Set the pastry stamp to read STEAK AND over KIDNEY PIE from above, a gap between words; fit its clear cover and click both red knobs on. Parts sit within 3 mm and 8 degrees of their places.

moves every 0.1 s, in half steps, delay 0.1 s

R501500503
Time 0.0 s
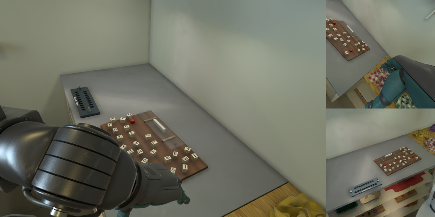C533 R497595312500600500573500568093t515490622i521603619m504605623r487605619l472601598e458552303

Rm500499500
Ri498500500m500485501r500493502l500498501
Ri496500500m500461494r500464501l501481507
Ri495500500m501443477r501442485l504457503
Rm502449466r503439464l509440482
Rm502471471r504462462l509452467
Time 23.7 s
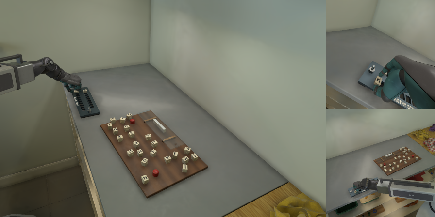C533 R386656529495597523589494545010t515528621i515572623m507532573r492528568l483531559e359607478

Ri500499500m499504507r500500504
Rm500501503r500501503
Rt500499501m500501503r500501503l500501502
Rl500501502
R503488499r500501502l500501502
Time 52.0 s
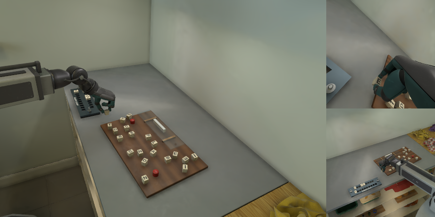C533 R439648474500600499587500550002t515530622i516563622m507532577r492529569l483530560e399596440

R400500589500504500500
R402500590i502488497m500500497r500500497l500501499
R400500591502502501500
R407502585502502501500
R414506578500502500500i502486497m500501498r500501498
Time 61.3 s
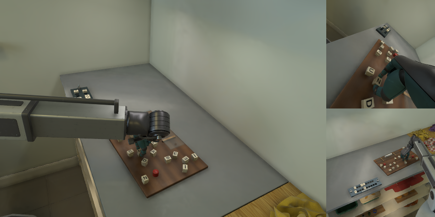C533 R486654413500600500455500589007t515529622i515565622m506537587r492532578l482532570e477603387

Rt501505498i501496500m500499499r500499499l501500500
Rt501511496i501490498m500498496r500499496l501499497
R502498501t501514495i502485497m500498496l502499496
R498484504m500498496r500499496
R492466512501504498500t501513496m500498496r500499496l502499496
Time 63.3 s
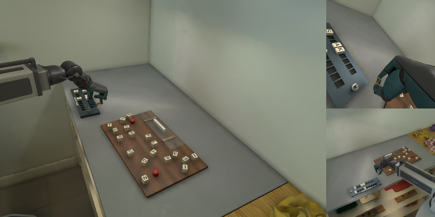C533 R426646486501600499575499566003t515530622i516563622m507533570r492529564l483531556e391595447

R437518581502542501500
R458522553502528501500
R478520529502516501500
R492514512502508501500
hold
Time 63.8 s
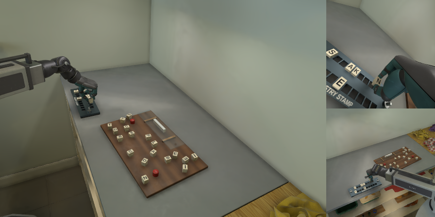C533 R416650499501600500588499547003t515530622i516563622m507533570r492529564l483531556e380598461

hold
hold
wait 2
R503500497
hold
hold
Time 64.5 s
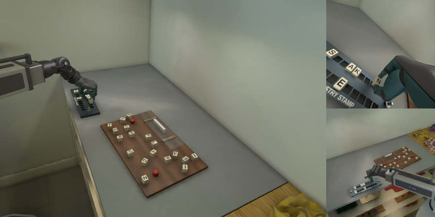C533 R416650499501600501589499546003t515530622i516563622m507533570r492529564l483531556e380599461

hold
R503502499500502500500
R501506498500506500500
R501510498501506498500
R501512498
R503512499
R502512501
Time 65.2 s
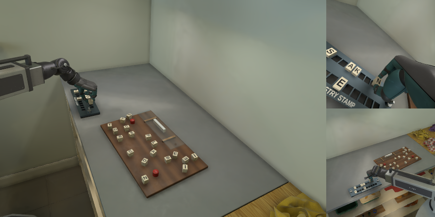C533 R416652499502600501590498544003t515530622i516563622m507533570r492529564l483531556e379601461

R502512501
R503512499
R503512499
R503512499
R501508498
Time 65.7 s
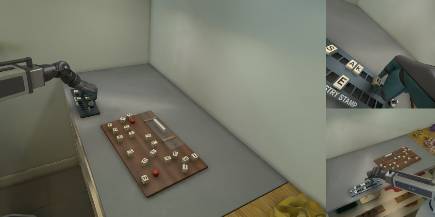C533 R416656499502600501590498543003t515530622i516563622m507533570r492529564l483531556e379604462

hold
hold
hold
Rt501507498i501494499r500500499
Rt500499500i500501500r500500499
Rr499500500
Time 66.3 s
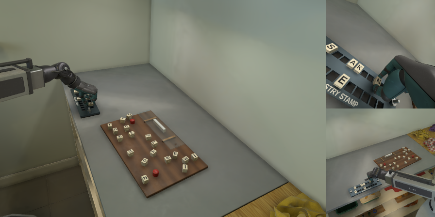C533 R416656499502600501590498544003t515530622i516563622m507533570r492529564l483531556e379604461

Rr499500500
Rt500499500i500501500r500501500
Ri500501500r500500499
Rt500495500i499506501m500500502r500500501l500500502
Rm500500506r500499505l500500506
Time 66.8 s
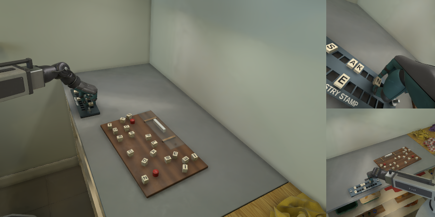C533 R416656499502600501590498544008t515527622i516566623m507533570r492529564l482531556e379604461

Rt500497500m500500509r500499506l501499507
Rm500502508r500502509l500501507
Rt500501500m500501505l500501504
R502500501m500501503r499502505l500501503
R505488498m499501503r499501504l500501506
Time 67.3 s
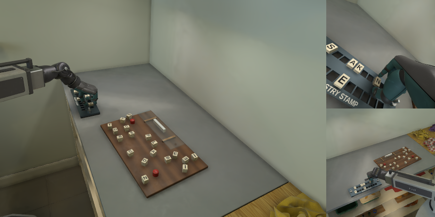C533 R416656499502600501590498544013t515524622i515571623m507534580r492530574l482531565e379604461

R509470495500498500500m499501503
R533462471499490502500m500501503l500501502
R566466438499480502500m500501503l500501502
R590480409499474502500m500501503
R598490395500470500500m500501503
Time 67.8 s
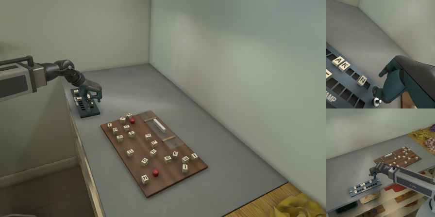C533 R427649487501600500584499554013t515525622i515571623m506535585r491531578l482532570e390598449

R596498390500470500500m500501502
R593500386500470500500
R590500385500470500500
R583500384498470499500
R581502381497470501500
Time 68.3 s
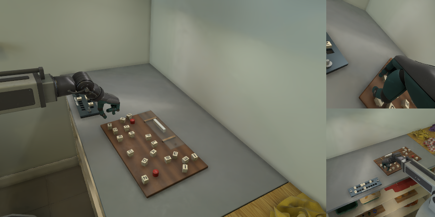C533 R449648460500600501568499573014t515525622i515571623m506536587r491531578l482532570e409597427

R574502380497470501500
R570500380498470499500
R562500388498474499500
R548500410498480499500
R532500440497486501500
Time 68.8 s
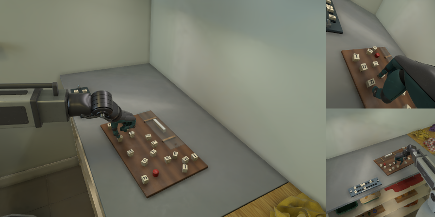C533 R468648427500600501546499589014t515525622i515571623m506536587r491531578l482532570e434597396

R516500470497492501500
R507502490
hold
hold
hold
hold
